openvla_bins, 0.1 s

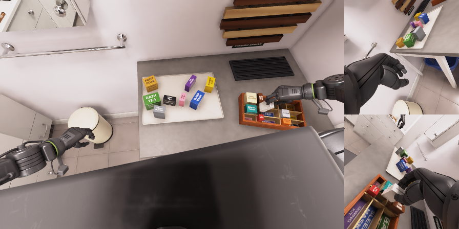R 441 -52 664, -13 28 95, -98 -20 -7, 16, tips 12 24 104, 19 53 105, 5 53 105, -9 36 47, -18 35 43. L -332 103 598, 4 32 95, -44 86 -27, 12, tips 13 -26 105, 20 -52 105, 6 -51 105, -9 -34 56, -18 -33 50. Base. Head -12 66. Camera 729, 0 -41 -91

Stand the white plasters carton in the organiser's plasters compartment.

128 130 131 128 128 128 6 128 128 128 128 128 128 128 128 128 128 128 128 128 128 128 128 128 128 128 128 128 38 128 128 128 128 128 128 128 128 128 128 128 128 128 128 128 128 128 128 128 128
